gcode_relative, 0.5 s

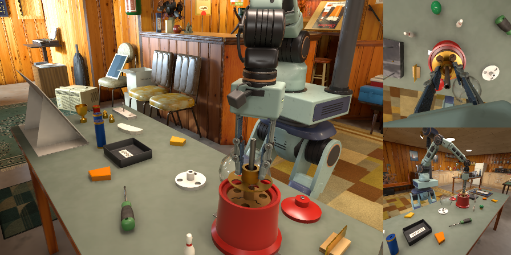R 459 278 188, 1 0 -100, 54 -84 1, 37. Base. Camera 864 665 486, -51 -78 -36, -84 55 0

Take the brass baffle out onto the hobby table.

G91 G1 X2.6 Y-6.1 Z115.8 A0.0 B0.0 C0.0 S0.0
